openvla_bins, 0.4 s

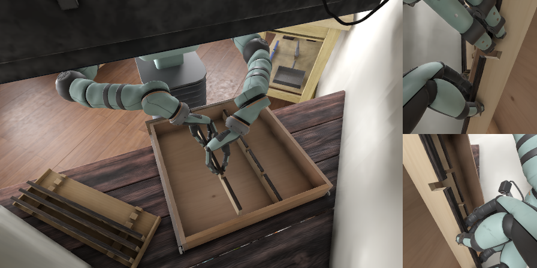R 15 27 650, 25 88 41, 92 -35 17, 4, tips 14 31 105, 19 47 105, 3 47 105. L 48 96 597, 7 95 30, 96 -15 24, 7, tips 13 -27 105, 18 -47 105, 3 -47 106. Base. Camera 1452, -3 -65 -76

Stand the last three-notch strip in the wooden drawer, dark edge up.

128 127 128 125 126 134 0 127 129 127 128 128 128 128 128 128 127 127 128 127 126 134 0 130 110 121 127 139 123 129 130 125 128 128 128
